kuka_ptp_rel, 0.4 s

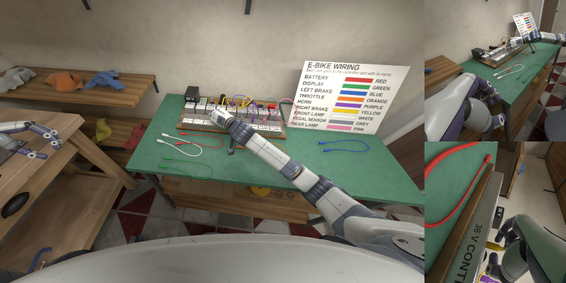R joints 33 27 -48 106 1 -43 -25, 648 -73 71, 87 -23 -44, 31 94 12, 11, tips 16 28 107, 18 64 108, 6 45 65, -10 42 57, -22 41 52. L joints 78 95 -81 83 146 -83 -49, 390 479 183, -25 -49 -84, -75 64 -15, 24, tips 15 -28 124, 21 -66 125, 4 -66 125, -12 -67 122, -27 -69 109. Torso joints 673. Base. Camera 125 -4 538, 61 -3 -79, -5 -100 0

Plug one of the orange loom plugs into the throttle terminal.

R: PTP_REL {A1 -0.72, A2 0.22, A3 0.15, A4 2.32, A5 -0.27, A6 -1.72, A7 0.32}
R: GRIP(13.3)
R: SET_thumb({thumb_x 0.4, thumb_y 1.3, thumb_z -0.8})
R: SET_middle({middle_x 0.0, middle_y -0.9, middle_z 6.2})
R: SET_ring({ring_x 0.1, ring_y -0.4, ring_z 3.7})
R: SET_little({little_x 0.8, little_y -2.1, little_z 5.3})
L: PTP_REL {A1 0.01, A2 0.05, A3 0.01, A4 0.07, A5 0.00, A6 0.01, A7 0.01}
L: GRIP(23.4)
